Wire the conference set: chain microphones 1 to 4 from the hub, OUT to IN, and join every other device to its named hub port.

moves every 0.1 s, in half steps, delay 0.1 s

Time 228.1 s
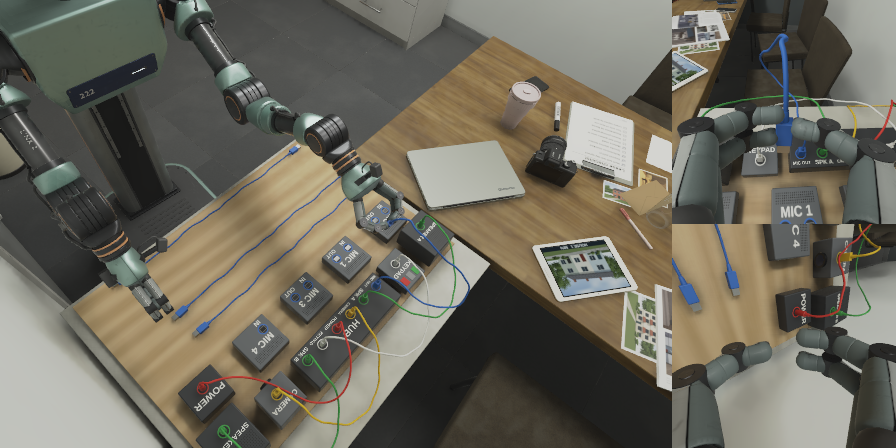C557 R430712328543578454554437444020t500481630i512518630m488518631e364721397 L544696372562544435428500431007t500514629i512492630m488488630e458700466

L457562531484486491500
L441600546477482484500
L436608550471480478500
L444618548474488475500
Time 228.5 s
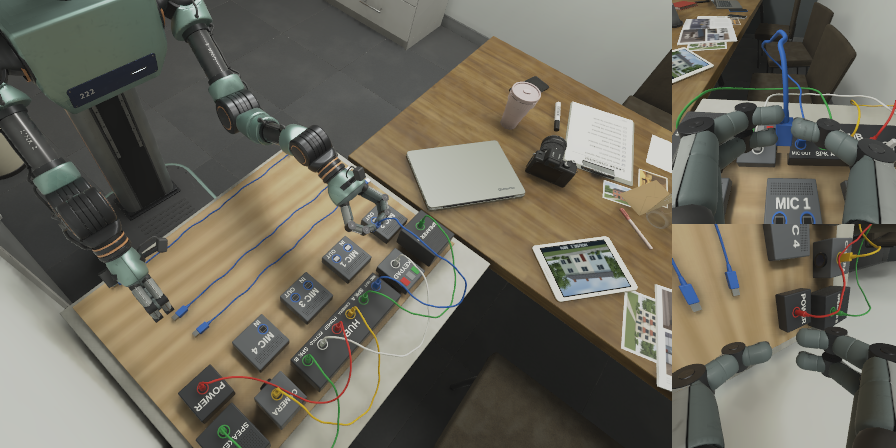C557 R430712328543578454554437444020t500481630i512518630m488518631e364721396 L538706377569534436433498426007t500514629i512492630m488488630e448716470

L456612538481496474500
L471602528491502478500
L483578515497506483500
L493546507500506492500
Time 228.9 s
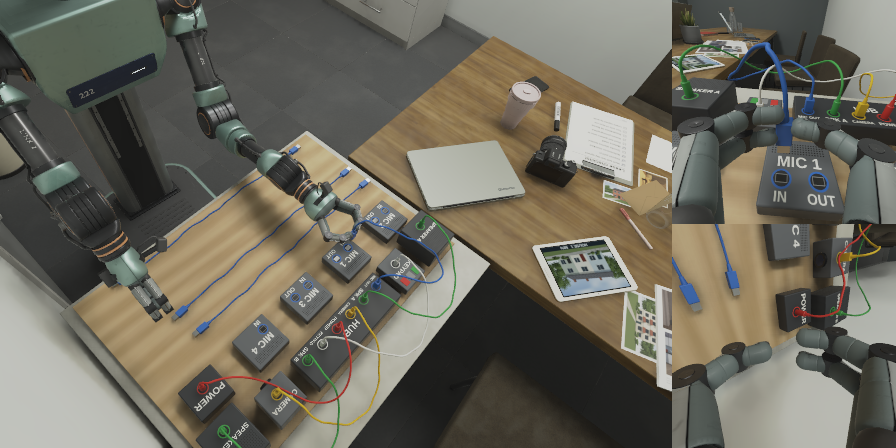C557 R430712328543578454554437444020t500481630i512518630m488518631e364721396 L528729385576513437436498423007t500514629i512492630m488488630e432733482

L497518503
hold
hold
L499496501
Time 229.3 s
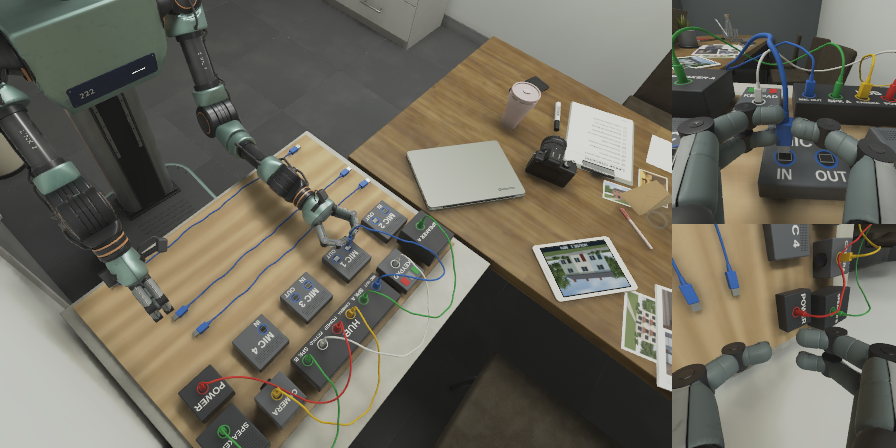C557 R430712328543578454554437444020t500481630i512518630m488518631e364721396 L527735386575510435434500425007t500514629i512492630m488488630e431735484

hold
hold
L499494501
hold
hold
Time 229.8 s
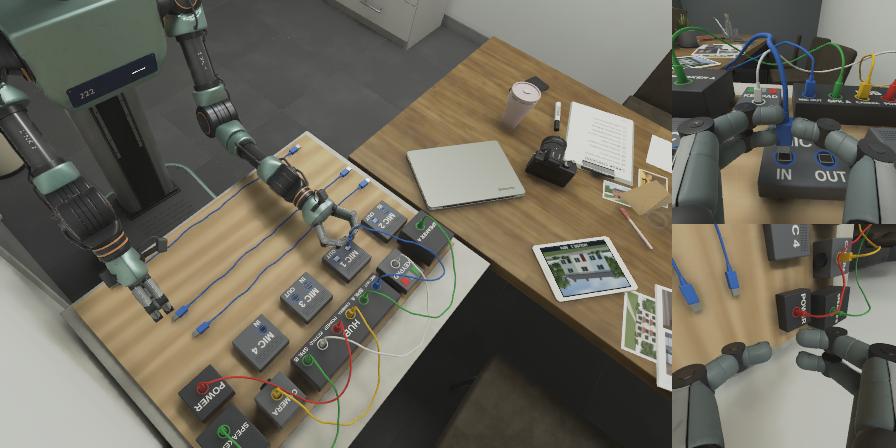C557 R430712328543578454554437444020t500481630i512518630m488518631e364721396 L527735386575510435434500425007t500514629i512492630m488488630e431735484

hold
L500504500t500485491i500512494m500513494
L500508500t500483489i500514492m500515492
L500510500t500482488i500515491m500516491
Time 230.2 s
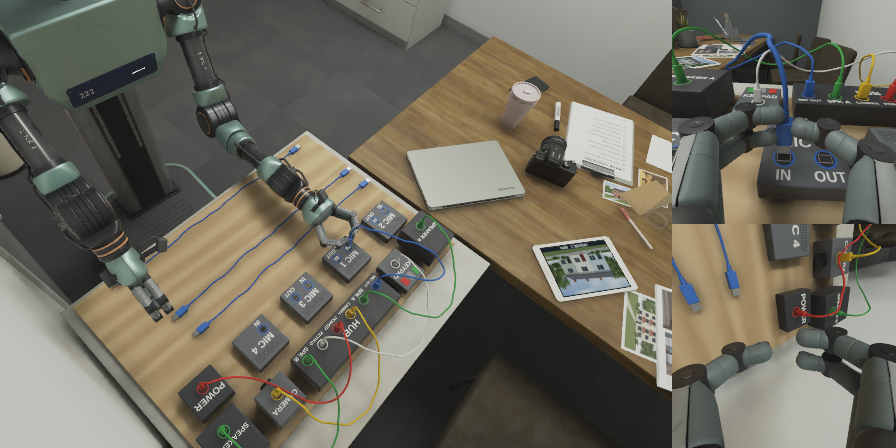C557 R430712328543578454554437444020t500481630i512518630m488518631e364721396 L528735386575510435434500425007t500514629i512492630m488488631e431735484

L499506501
L499504501t500481487i500515491
L499506501
L499508501
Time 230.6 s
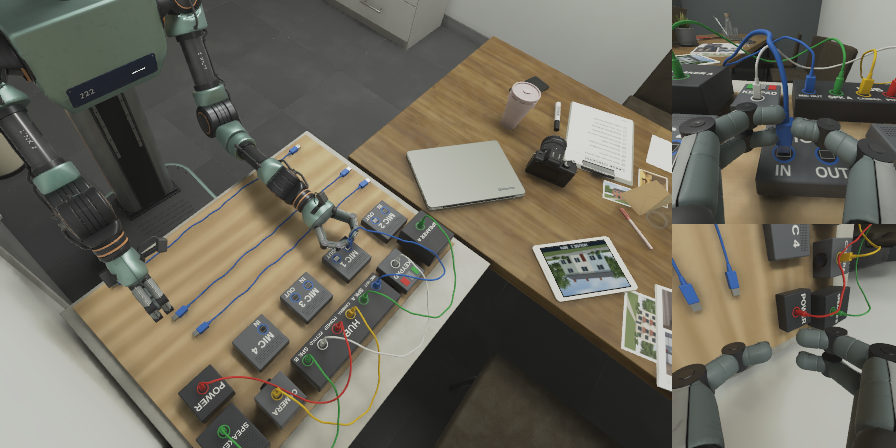C557 R430712328543578454554437444020t500481630i512518630m488518631e364721396 L528738385575510435434500425007t500514629i512493630m488488631e432734484

L499508501
L500506503
hold
hold
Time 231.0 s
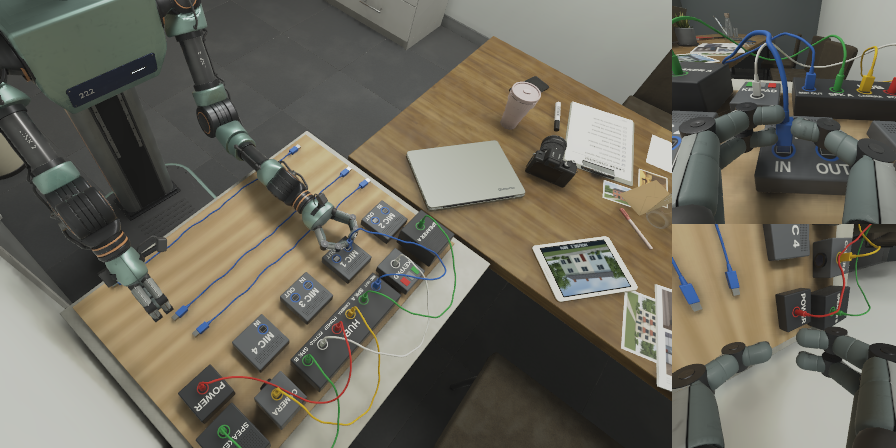C557 R430712328543578454554437444020t500481630i512518630m488518631e364721396 L527738385575510435434500425007t500514629i512493630m488488631e432734484

hold
L500512503
L499520504499500499500
L499526504500500500500
L499530504504500504500
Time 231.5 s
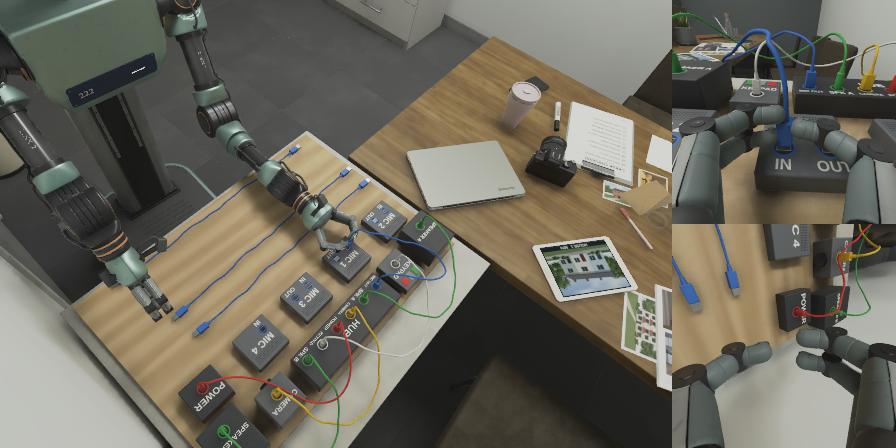C557 R430712328543578454554437444020t500481630i512518630m488518631e364721396 L527740385575509434434500425007t500514629i512493630m488488631e432734484

L499536504506500505500
L497540506504500507500
L497534506
hold
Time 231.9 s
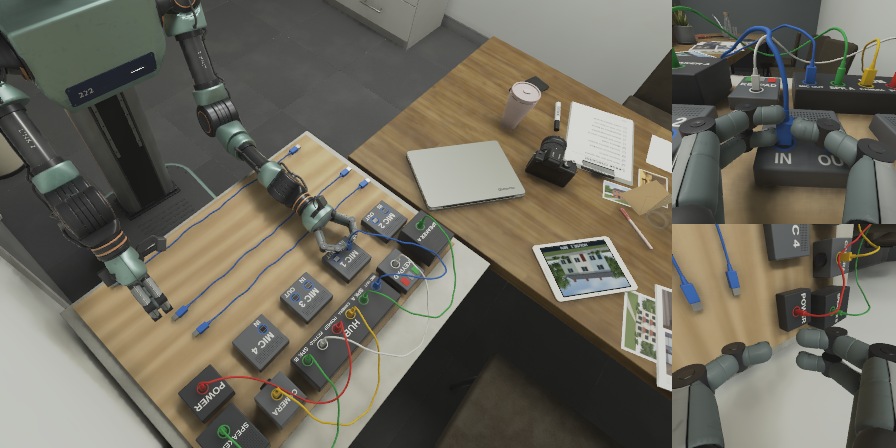C557 R429712328543577454553437444020t500481630i512518630m488518631e364721396 L527741385575510434434500425007t500514630i512493630m488488631e432734484

L497534506504500504500
hold
hold
L499526507503498503500
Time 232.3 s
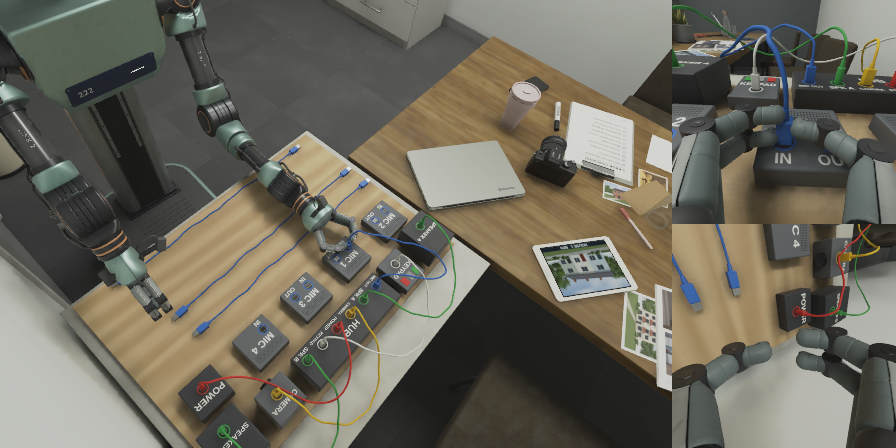C557 R429712328543577454553437444020t500481630i512518630m488518631e365721396 L527741385574511434434500425007t500514629i512493630m488488631e433734484

L500518506501498501500
L499510504500500500500
L499502504499500499500
L500500503t500487491i500509494m500511493
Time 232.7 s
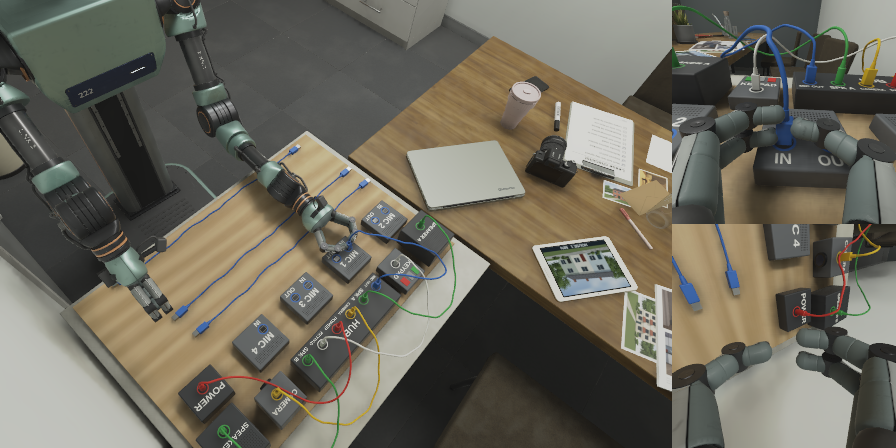C557 R430712328543578454554437444020t500481630i512518630m488518631e365721396 L527741385575510434434501425007t500514629i512493630m488488631e432734484

L500498503499500499500t500497497i500498499m500502498
Lt500504500i500490501m500495500
Lt500505500i500489501m500494500
Lt500505500i500490501m500494500
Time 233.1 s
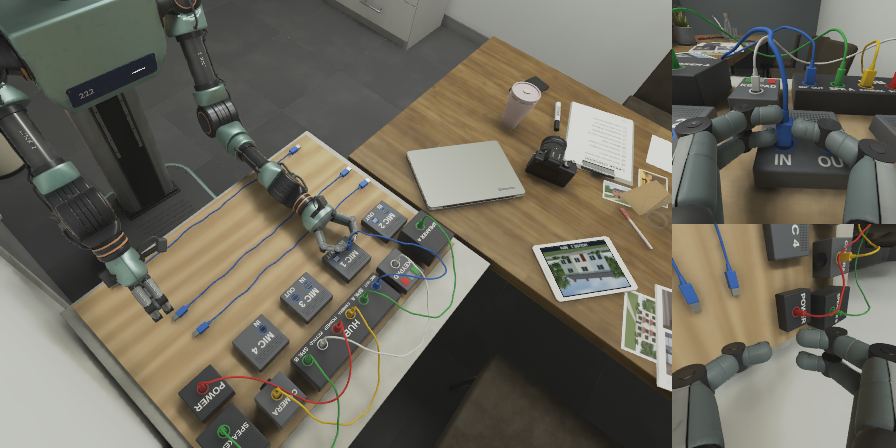C557 R430712327543578454554437444020t500481630i512518630m488518631e364721396 L527741385575509434434501425010t500515629i512490630m488486630e432735484

L499496504t500503500i500496500m500497500
L493492507t500501500m500499500
L486490512i500501500
L482488516t500499500
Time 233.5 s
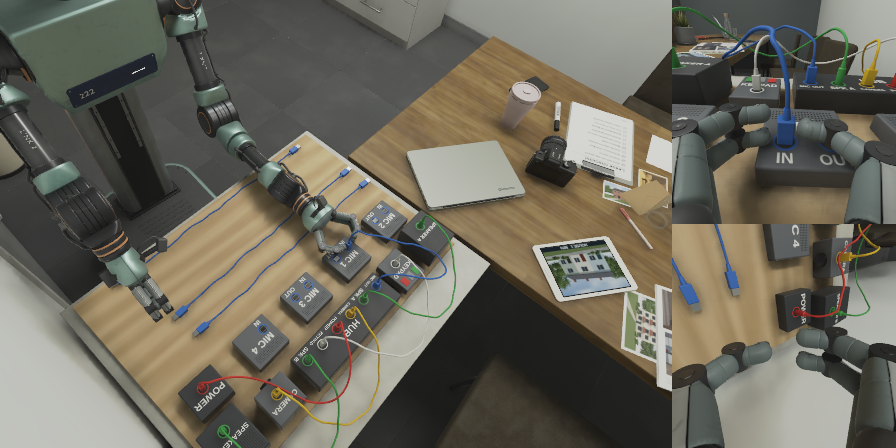C557 R430712328543578454554437444020t500481630i512518630m488518631e364721396 L527741386575509434434500425022t500520629i512481631m488481630e432735485

L482480522501498499500
L493452540510490495500
L503422555524484492500
L509408555541486492500
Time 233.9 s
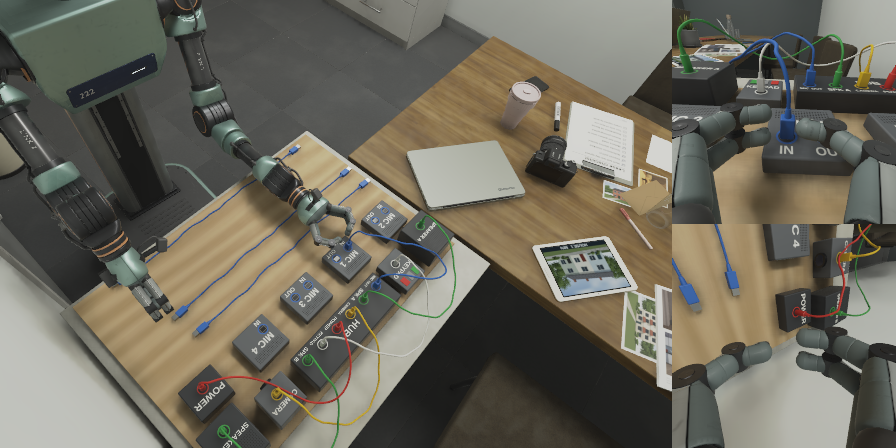C557 R430712328543578454554437444020t500481630i512518630m488518631e364721396 L525737390576510436436503423020t500519629i512482631m488481630e427737487

L503412544554492495500
L487416526559506501500
L469426512562518504500
L468438508562528501500
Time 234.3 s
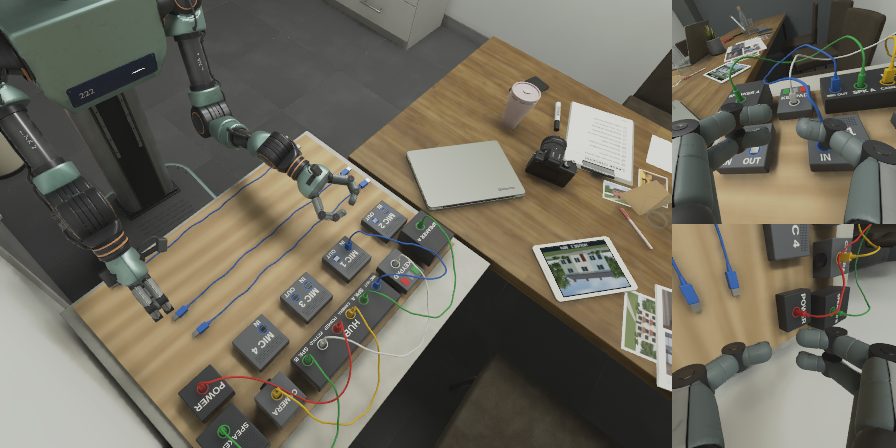C557 R430712328543578454554437444020t500481630i512518630m488518631e364721396 L524718400579531446438534429020t500519629i512482631m488481630e429734482

L474448514564534497500
L484464520562538492500
L492472526561540491500
L497480527558542488500
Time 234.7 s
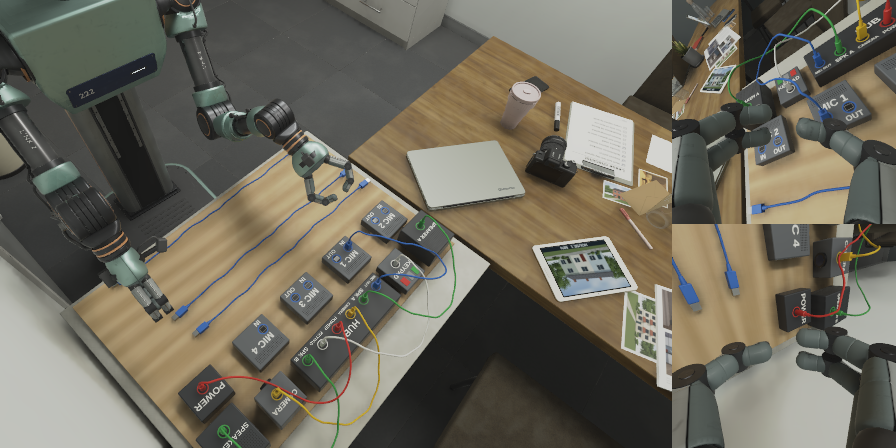C557 R430712328543578454554437444020t500481630i512518630m488518631e364721396 L519709402569549447428557460020t500519629i512482631m488481630e435729477

L498486526555544488500
L497494524552548488500
L497498524551550490500
L496508521545548490500
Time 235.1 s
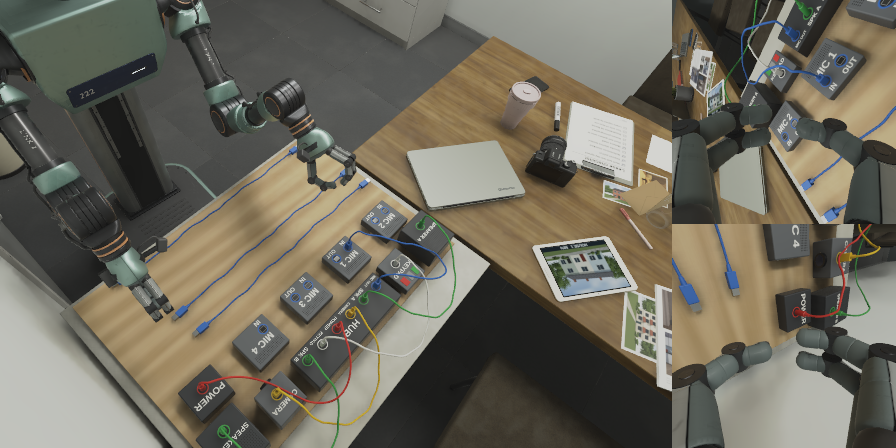C557 R430712328543578454554437444020t500481630i512518630m488518631e364721396 L518707407557565450429569509020t500519629i512482631m488481630e445724477

L496514516538544492500
L498520511531538493500
L497518509522530494500
L499514504511516497500
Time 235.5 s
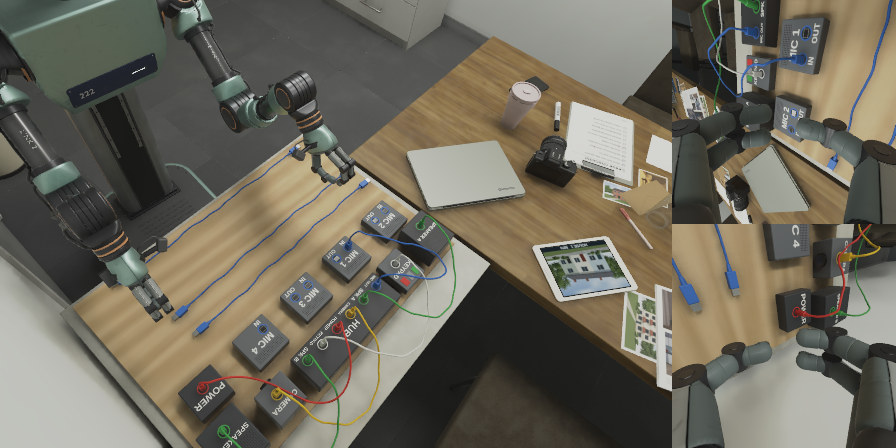C557 R430712328543578454554437444020t500481630i512518630m488518631e364721396 L518710410546576453442565549020t500519629i512482631m488481630e451721479

L497506503504506498500
hold
hold
hold
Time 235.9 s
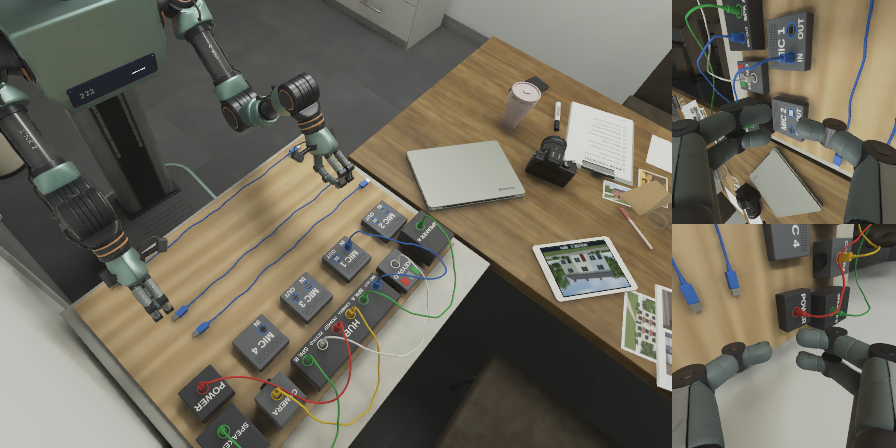C557 R430712328543578454554437444020t500481630i512518630m488518631e364721396 L517712411544577454447563557020t500519629i512482631m488481630e452721479

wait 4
R499494501 L497496500
R499486501e501486499 L499486501e501486499
R499472501e500472500 L499472501e501470499
R499458501e500458500 L499456501e501456499
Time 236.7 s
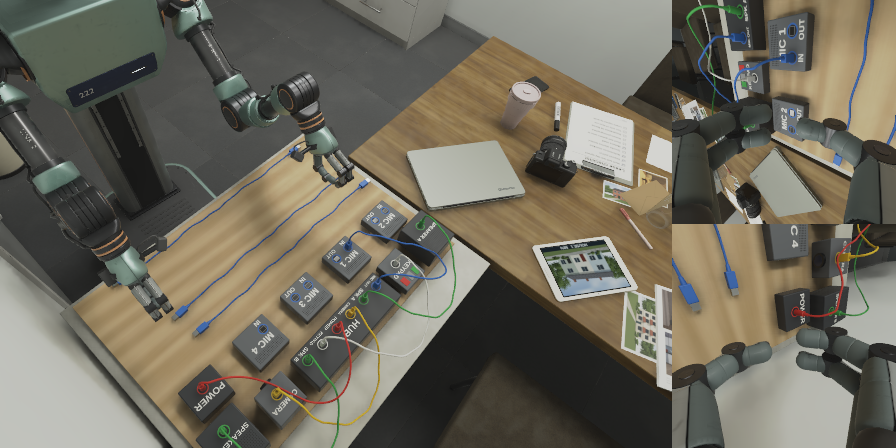C557 R430711328543578454554437444020t500481630i512518630m488518631e365721396 L517711410544578454447563556020t500519629i512482631m488481630e452721479

R497448503e503452497 L499448501e503450497
R499442501e504448496 L499442501e505448494
R499446501e504450496 L499446501e504450496
R499454501e501454499 L499454501e501454499
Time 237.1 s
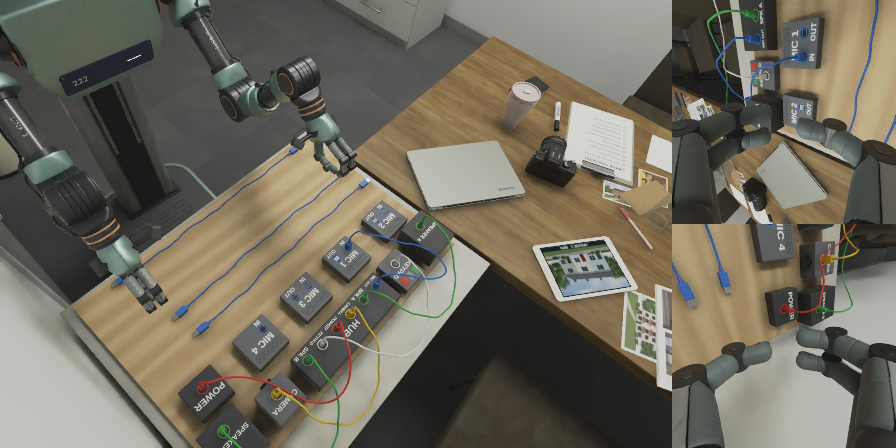C557 R430700328543578454554437444020t500481630i512518630m488518631e365711396 L517700410544578454447563556020t500519629i512482631m488481630e452711479

R499456501e500456500 L499456501e500456500
R499454501e500454500 L499454501e501454499
R499454501e500454500 L499454501e501454499
R499452501e501454499 L499452501e501454499
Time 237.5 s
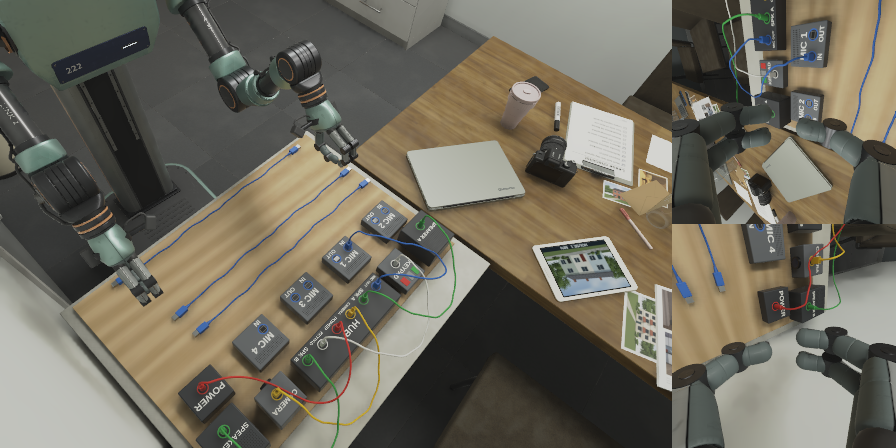C557 R430690328543578454554437444020t500481630i512518630m488518631e365700396 L517690410544577454447563556020t500519629i512482631m488481630e452700479

R499454501e501456499 L499456501e501456499
R499456501e500458500 L499456501e501456499
R499458501e500456500 L499458501e500456500
R499456501e500456500 L499456501e500454500
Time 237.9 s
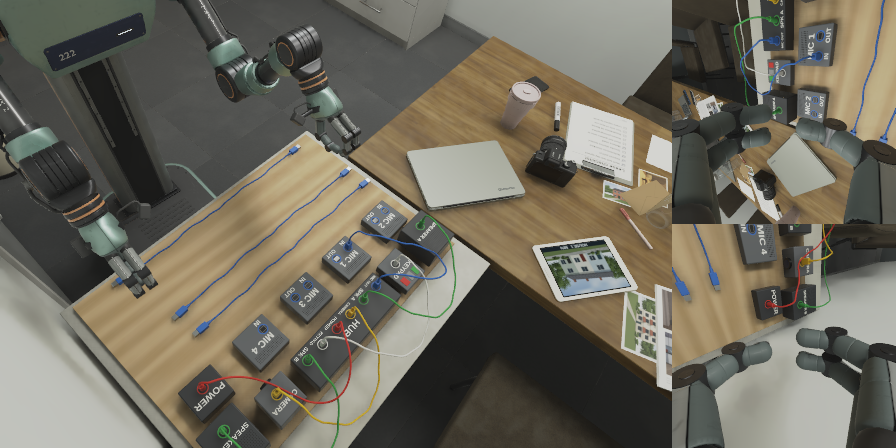C557 R430682328543578454554437444020t500481630i512518630m488518631e365693396 L517682410544578454447563556020t500519629i512482631m488481630e452693479

R497462503e499460501 L497464503e499458501
R497474503e497470503 L497474503e497468503
hold
R499498501 L499496501
